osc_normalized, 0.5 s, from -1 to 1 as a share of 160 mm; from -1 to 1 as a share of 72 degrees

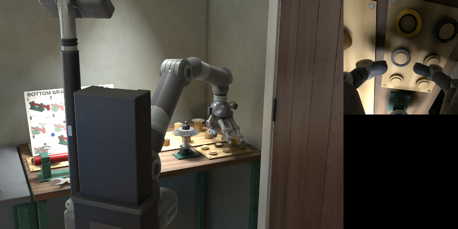R 724 -82 43, -1 0 -100, -61 -80 1, 45, tips 0 -36 158, 30 124 157, 0 33 160, -30 125 157. Base. Camera -1137 -600 683, 89 36 -26, 37 -93 -1

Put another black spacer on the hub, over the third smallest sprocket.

[-0.004, -0.002, -0.058, 0.000, 0.000, 0.000, 0.40, 0.000, 0.000, 0.000, 0.000, 0.000, 0.000, 0.000, 0.000, 0.000, 0.000, 0.000, 0.000, 0.000, 0.000, 0.000]
